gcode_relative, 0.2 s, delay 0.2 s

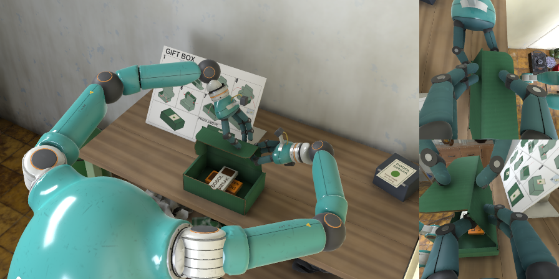R 603 -96 917, 0 91 -41, 100 -1 -1, 3, tips 0 -19 144, 12 -2 144, -12 3 145. L 573 -69 976, -12 -58 -81, -99 3 12, 35, tips 0 26 145, 12 -27 147, -12 -26 147. Base. Camera -531 -625 2032, 65 39 -65, 52 -86 0

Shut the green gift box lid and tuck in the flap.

T1 G91 G1 X0.0 Y0.0 Z0.0 A0.0 B0.0 C0.0 S0.0
T2 G91 G1 X0.2 Y0.0 Z-1.1 A0.0 B0.0 C0.0 S40.6
T2 M100 (thumb) 0.0 -4.2 -0.9
T2 M100 (index) 0.0 2.1 -0.4
T2 M100 (middle) 0.0 1.7 -0.5
